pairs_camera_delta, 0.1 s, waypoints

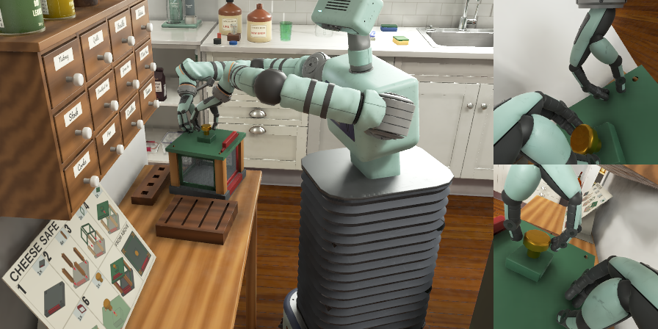R -184 -122 1694, 30 92 27, -48 39 -78, 14, tips 12 26 105, 18 52 105, 3 52 105. L -131 -121 1621, 0 89 46, 100 -2 4, 36, tips 13 -15 104, 17 -63 105, 4 -63 105. Base. Camera 1583, 0 -89 -45

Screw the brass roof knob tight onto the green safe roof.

R: position x=+1 y=+5 z=+3 rotation rx=+0.4 ry=+0.2 rz=-0.6 grip=+5 thumb thumb_x=+0 thumb_y=+0 thumb_z=-1 index index_x=+0 index_y=+0 index_z=+0 middle middle_x=-1 middle_y=+9 middle_z=+4 | L: position x=+0 y=+1 z=+2 rotation rx=-0.2 ry=+0.4 rz=+0.0 grip=-7 thumb thumb_x=+0 thumb_y=-5 thumb_z=+0 index index_x=+0 index_y=+4 index_z=+0 middle middle_x=+0 middle_y=+4 middle_z=+0 | base forward=+0 left=+0 turn_left=+0.0
